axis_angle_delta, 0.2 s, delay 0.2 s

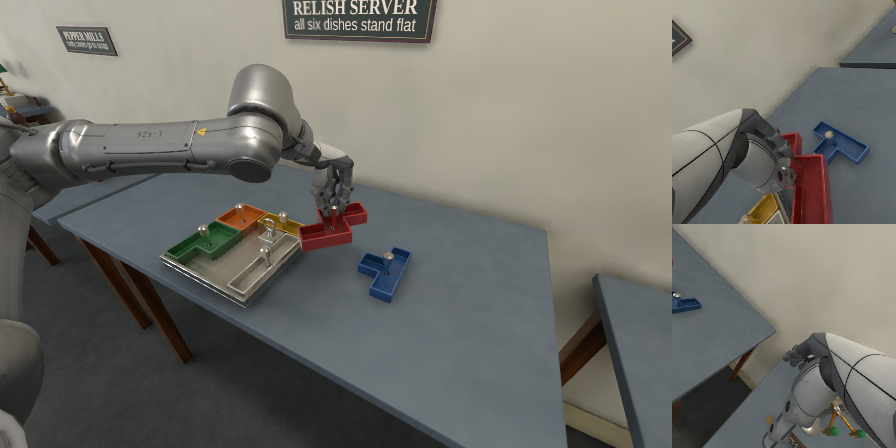R 377 -417 298, 0 0 -100, 100 0 0, 104, tips 9 -10 133, 25 112 135, 7 113 135, -11 113 131. L 578 145 177, 2 -2 -100, -87 49 -2, 14, tips 16 -34 134, 25 -64 135, 7 -64 135, -11 -59 131. Base. Head 15 36. Camera 138 22 471, 78 21 -59, 26 -97 0

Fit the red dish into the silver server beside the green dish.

right position: 0.0 0.0 0.0; rotation: -0.91 -0.40 -0.08 0.1
left position: 0.3 11.2 0.0; rotation: 0.01 -0.01 1.00 22.4; gripper: 0.0; thumb: 0.1 -1.8 -0.6; index: -0.2 1.1 -0.4; middle: 0.0 0.7 -0.3
base: 0.0 0.0 0.0
